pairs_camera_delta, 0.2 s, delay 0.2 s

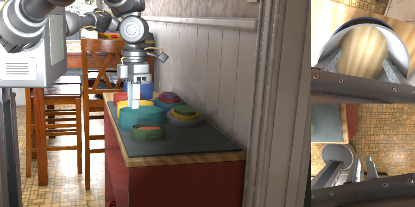R -63 1 1035, -2 97 23, 44 22 -87, 15. L -104 -122 2089, -2 97 24, 97 -3 23, 104. Base. Camera 451, 2 -97 -23

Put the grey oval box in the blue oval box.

R: position x=+0 y=+0 z=+0 | L: position x=-2 y=+39 z=+10 rotation rx=+0.0 ry=+0.0 rz=-0.1 grip=+3 | base forward=+0 left=+0 turn_left=+0.0
